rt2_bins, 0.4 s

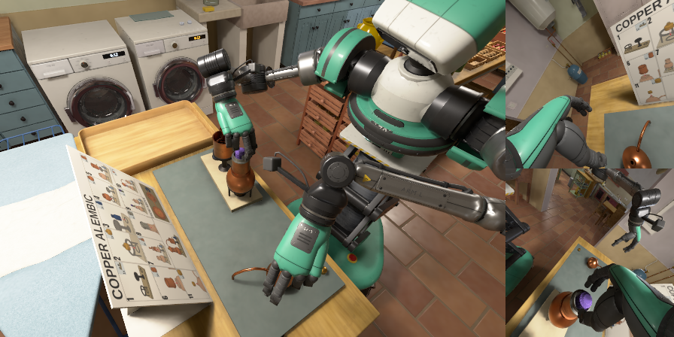R 479 -212 215, -1 2 -100, 17 99 2, 40, tips 15 20 124, 24 74 126, 7 74 125, -10 40 62, -21 39 57. L 628 91 208, -1 0 -100, -94 -34 1, 81, tips 15 1 124, 24 -94 125, 7 -94 126, -10 -40 66, -21 -39 59. Camera 818 180 694, -48 -49 -73, -75 66 5

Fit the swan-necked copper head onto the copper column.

0 137 99 158 128 128 128 148 128 128 128 128 128 128 128 128 128 128 128 130 128 128 129 96 107 81 128 128 128 42 128 128 128 128 128 128 128 128 128 128 128 128 128 128 128
